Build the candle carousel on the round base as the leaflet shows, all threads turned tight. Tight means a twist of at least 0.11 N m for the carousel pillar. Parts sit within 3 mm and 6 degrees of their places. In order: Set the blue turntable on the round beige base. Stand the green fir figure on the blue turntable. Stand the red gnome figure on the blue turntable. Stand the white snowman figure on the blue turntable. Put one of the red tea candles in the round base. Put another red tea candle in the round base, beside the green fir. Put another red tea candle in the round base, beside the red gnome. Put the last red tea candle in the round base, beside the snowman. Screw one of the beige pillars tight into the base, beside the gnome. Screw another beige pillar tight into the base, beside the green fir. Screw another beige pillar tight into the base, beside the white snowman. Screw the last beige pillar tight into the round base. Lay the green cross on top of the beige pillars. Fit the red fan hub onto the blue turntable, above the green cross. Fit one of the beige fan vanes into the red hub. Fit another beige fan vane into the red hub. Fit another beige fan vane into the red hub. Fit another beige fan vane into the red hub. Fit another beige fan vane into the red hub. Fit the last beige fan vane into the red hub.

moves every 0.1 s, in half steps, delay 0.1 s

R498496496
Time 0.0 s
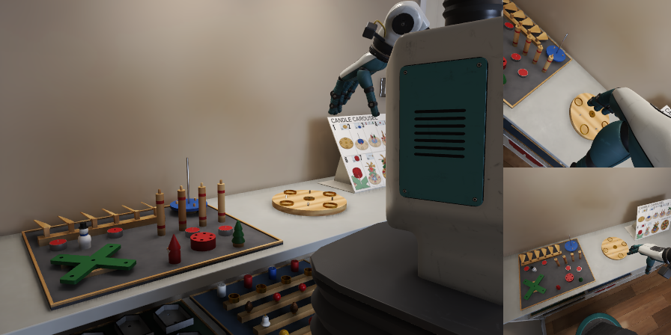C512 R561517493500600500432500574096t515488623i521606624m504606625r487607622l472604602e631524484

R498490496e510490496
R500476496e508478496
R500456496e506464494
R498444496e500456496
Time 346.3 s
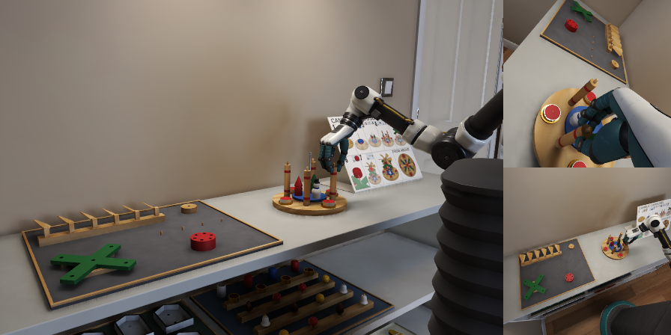C512 R565566562500600497406499466013t516533624i524562625m506561625r491540564l479539557e638544520

R500496496500580498500i499497499r500500497l500501498
R502496494500608498500
R500496496500616498500t500507498r499501498l500501498
R498496496500616496500t501508498i499497499m500496499r499501498l500501498
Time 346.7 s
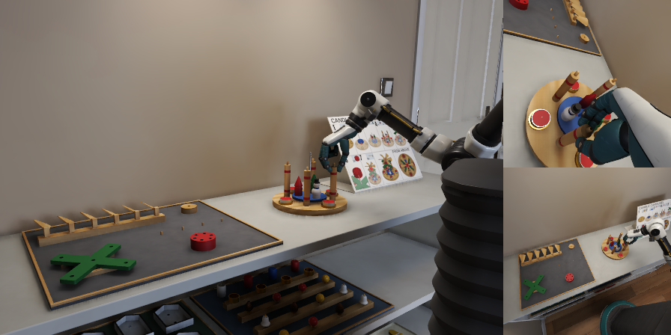C512 R565566562500600497402500519013t515533624i524562625m506561625r491540560l479540554e642550514

R498496496500612496500t501509498i499496499m500495498r500501498l500501498
R500496496500612494500r500501498l500501498
R500496498500614494500r500501498
R500496498502618494500
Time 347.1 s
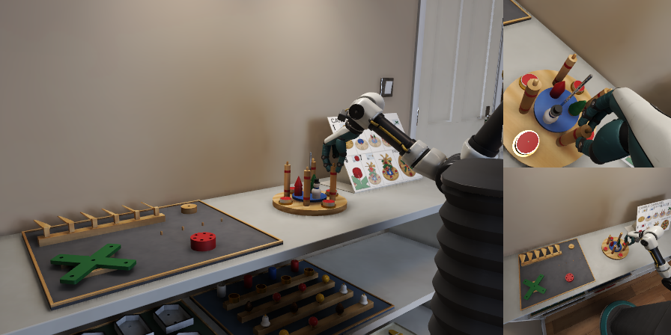C512 R565566562499600496443503582013t514533625i523561625m506561625r490541558l478541552e631558498

R498496498502618492500
R498496496500620492500m500497499r500501499
R498496498500622494500
R500496498500588496500t501506498i500498499m500498499
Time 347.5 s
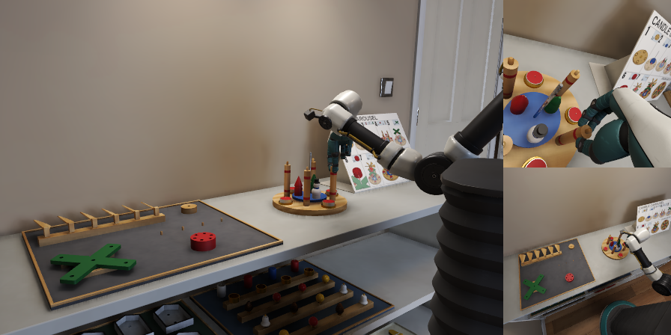C512 R565566562499600496520504598013t514533625i523561625m506561625r490542557l478542551e613554488

R500496498500502498500t500501500i500499500m500499500r500499500
R502496498500424500500t501498500i500502500m500501500
R504496496500386502500t501497500i500504500m500503500
R504496496500380504500
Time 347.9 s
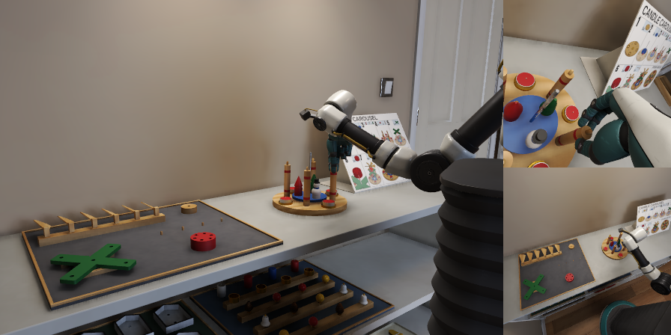C512 R565566562499600496523504597015t514531625i524561625m506561625r490542557l478542551e610553488

R502496498502380504500
R500498498502382504500t500499500i500500501r500499502l500499501
R500498496500384504500r500499506l501498505
R500496496498386504500i500499500r500500505l500499504
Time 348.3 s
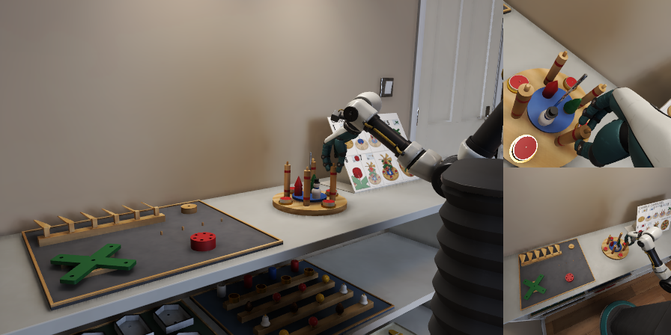C512 R565566562500600498438502579020t514529625i524565626m506564625r490541558l478541552e627558495

R500496498498384504500r500500503l500499503
R500496498498384504500t501506500i500494500m500495500r500500505l500499504
R500496498498382504500i500495500l501499504
R500496498498390504500t501506500i500494500m500495500
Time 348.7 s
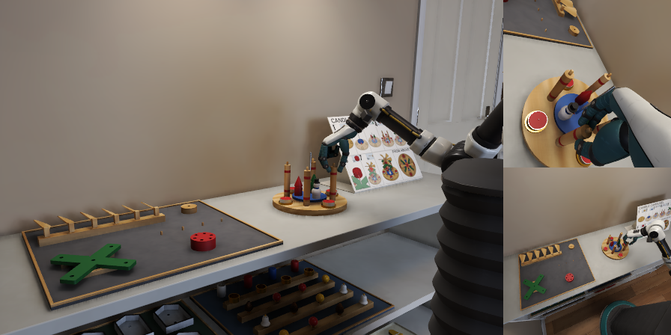C512 R565566562501600498401501511015t515531625i524562626m506562626r490540564l478539558e641552511

R502496498498462504500t500504499i500497499m500499499
R502496496498550500500t500508497i499496498m500498498r500500498l500500499
R504496494500604498500t500511496i499495498m500497498r500500497l501500497
R502494496500616498500
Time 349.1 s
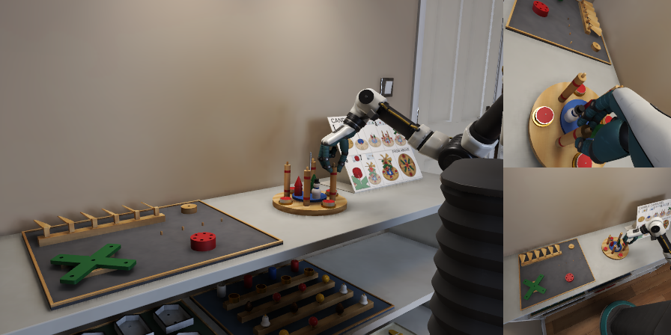C512 R565566562501600497400501503013t514533625i524561626m506561625r490540565l479539559e641548516

R498494498500614498500t502508497m500495498r500500497l501501497
R498496498500614496500m500494498r500500497
R498496496500614494500l500500498
R498494496500616494500r500500497l500500498
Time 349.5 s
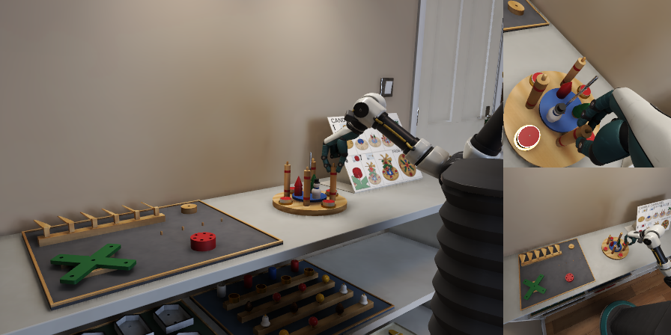C512 R565566562499600496431502572012t515533624i524560626m506561625r490540561l479540555e634557501

R500494496500616494500
R500494498500618494500m500496498r500500497l500501498
R498494498500622494500
R498494498500622492500
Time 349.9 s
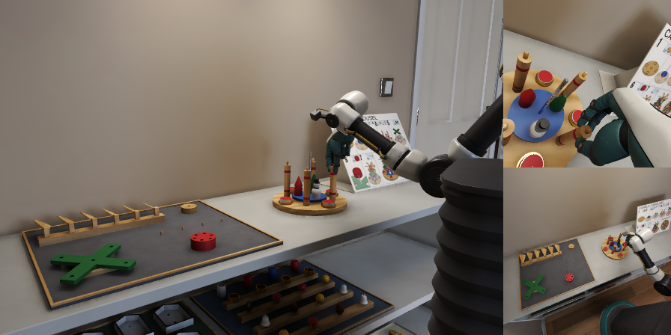C512 R565566562499600496504504600012t515533624i524560626m507560625r491540558l479540553e616556489

R500494496502572494500t501505499i499498499m500498499
R500494496502484498500t501500500i500501500m500500501r500500501l500500501
R502496498500412502500t501498500i500503500m500502500
R504494498500382504500t500497500i500503500m500503500
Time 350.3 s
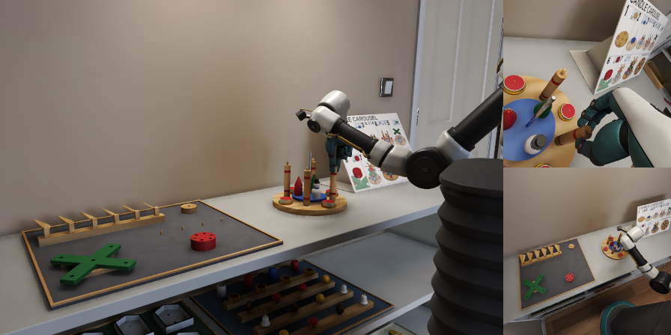C512 R565566562500600497529503596015t515532624i524561626m507561626r491540558l479540553e608551489

R502496498500380504500
R500496498500380504500
R498498498500384504500t500501500i500502500r500500502l500500501
R500496496500384506500t500501500i500501500r500499503l500500502
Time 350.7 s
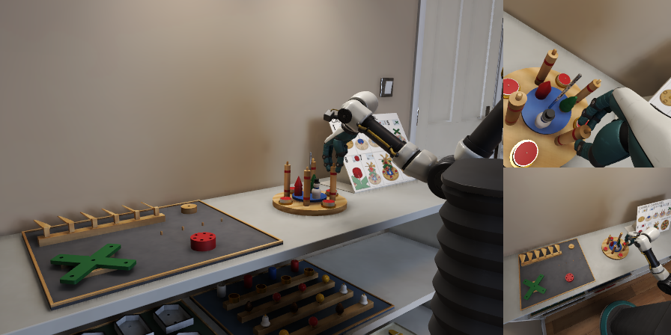C512 R565566562501600497451503587019t515529624i524563625m507564625r491540559l479540553e623558492

R502496496498386504500t501500500r500500502
R502496496498386504500t500499500r500500502l500500502
R500496498498384504500t500505500i499495500m500495500r499501505l501499505
R500496498498380506500t500505500
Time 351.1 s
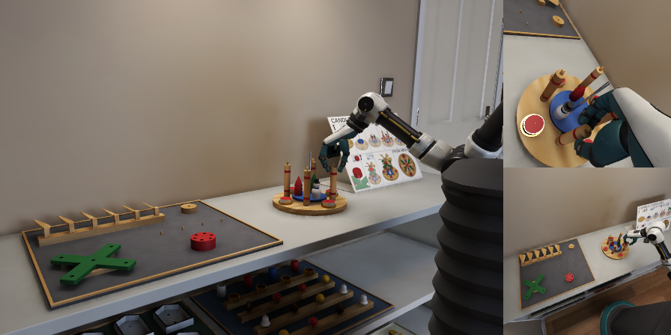C512 R565566562501600498404502528020t515529624i524564625m507564625r491540562l478540556e639554508

R500494498498388506500i500494500m500497500l500499503
R500494496496428504500t500501499i500498499
Rt500506498i499496498m500496498r500500498l500500499
Rt500510497i499496498m499495498r500500497l501500497
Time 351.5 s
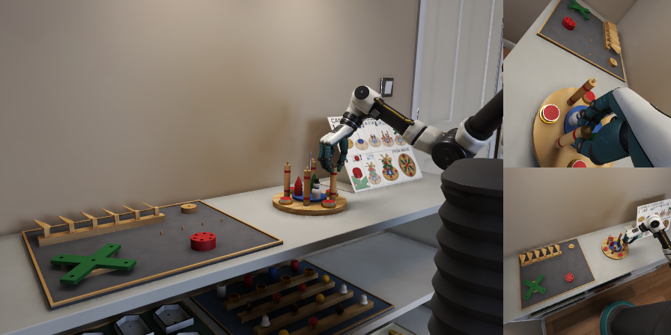C512 R565566562500600497406499467014t516532624i524561626m507561626r490540566l478539560e638545519

R502496498500500502500t500507498i499498499m500497498
Rr500500497l501500497
Rr500500497
Rt500505499l500500498
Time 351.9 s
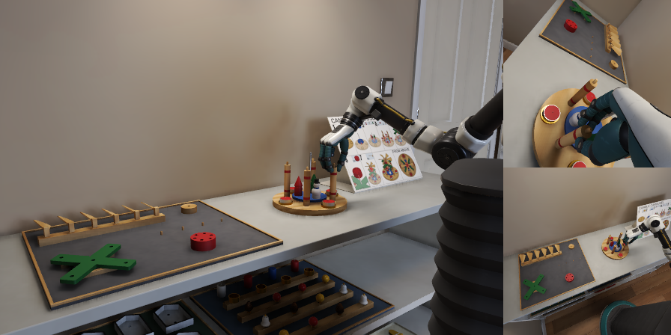C512 R565566562499600497406498466013t515533624i523561625m507561625r490540562l479539556e638544520

R500496498500528498500r500500497l500501498
R500496496500574496500
R502496496500606496500
R502496494500616496500t500506498i500497499r500501499l500501499
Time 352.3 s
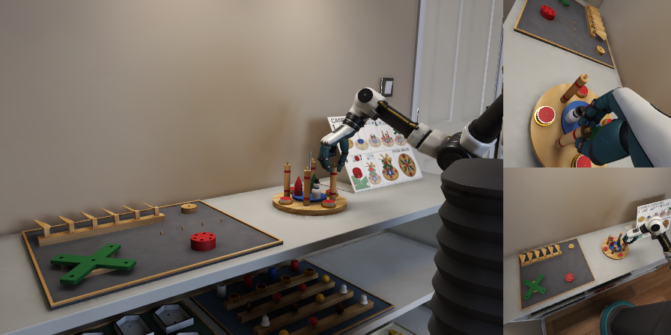C512 R565566562500600497400500497013t515533624i523561625m507561625r490540560l479540554e641547517

R500496496502616496500t501507498i500496499m499496499r500501499l500501498
R500496496502614496500t501508498m499495499r500501498
R500496496502612496500r500501498l500501498
R500496496500614496500
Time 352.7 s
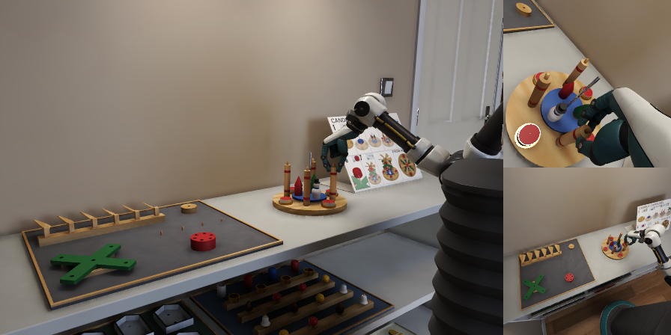C512 R565566562499600496427502568013t514533624i524561625m506561625r490541558l478541552e635557502

R498496496500616494500i499496499r500501499
R498496496500618492500
R498496496500620492500
R498496498500622494500
